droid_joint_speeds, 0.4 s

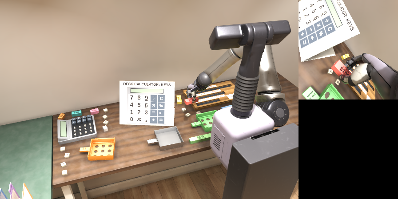R joints 142 13 23 117 -112 -28 108, 506 -71 143, 0 0 -100, 100 0 0, 22, tips 13 23 104, 20 57 106, 5 57 105, -8 36 46. Torso joints 824. Base. Camera -518 516 995, 77 -26 -59, -35 -93 -5

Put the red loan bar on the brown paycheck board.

[0.00, -0.02, 0.01, 0.00, 0.02, -0.01, 0.00, 0.91, 0.000, 0.000, 0.000, 0.000, 0.000, 0.000, 0.000, 0.000, 0.000, 0.000, 0.000, 0.000, 0.000, 0.067, -0.176, -0.148]
